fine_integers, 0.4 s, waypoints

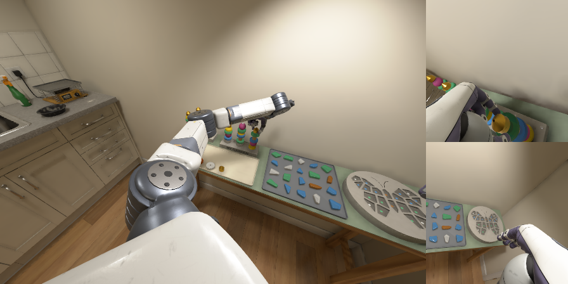R 477 31 423, 0 0 -100, 100 0 0, 96, tips 15 -12 123, 21 106 124, 4 106 125, -13 107 122, -28 104 102. L 590 534 165, 0 -1 -100, -2 -100 1, 19, tips 15 -22 124, 15 -69 126, 7 -45 65, -10 -42 58, -22 -40 53. Base. Head 63 40. Camera 89 76 609, 35 68 -64, 89 -46 0
47719,3076,42345,-22220,-22201,5,9600,1494,-1202,12307,2112,10563,12424,395,10632,12533,-1255,10667,12163,-2814,10435,10223,59048,53395,16544,31354,-284,78,1943,1509,-2243,12407,1496,-6854,12556,682,-4519,6520,-985,-4214,5821,-2173,-4036,5310,0,0,0,10937,6941

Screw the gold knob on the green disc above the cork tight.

47720,3076,42348,-22219,-22203,9,9600,1492,-1200,12307,2112,10562,12425,393,10631,12533,-1256,10666,12164,-2815,10434,10224,59049,53396,16582,31364,-280,88,0,1606,-3583,12208,1695,-5587,12359,682,-4512,6825,-983,-4202,5992,-2073,-4036,5510,-11,-18,1,10924,6933
